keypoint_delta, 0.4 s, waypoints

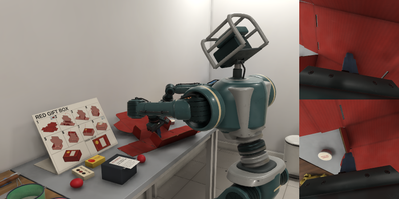R 77 526 1698, -22 94 26, -77 0 -64, 0. L 44 595 1526, 19 94 30, -72 34 -60, 0. Base. Camera 1390, -1 23 97, 100 2 0

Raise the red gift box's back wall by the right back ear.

R531489463503502497503502497 L501517500498500500498500500 B500500500
